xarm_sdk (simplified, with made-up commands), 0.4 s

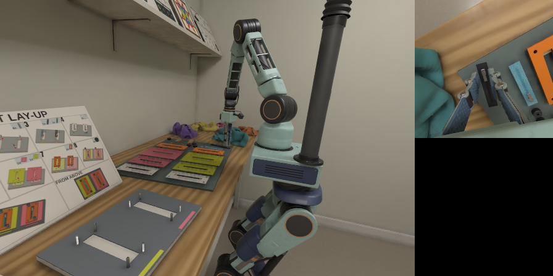R 286 -321 46, 0 0 -100, 17 98 0, 22. Base. Camera 47 845 359, 29 -93 -24, -95 -31 6
arm.set_servo_cartesian([285.7, -321.1, 45.9, -179.8, -0.2, 170.0])
arm.set_gripper_position(136)
base.move(0.0, 0.0, 0.0)

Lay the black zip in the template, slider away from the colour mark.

arm.set_servo_cartesian([285.7, -320.6, 30.1, -179.8, -0.1, 169.9])
base.move(0.1, 0.0, 0.0)
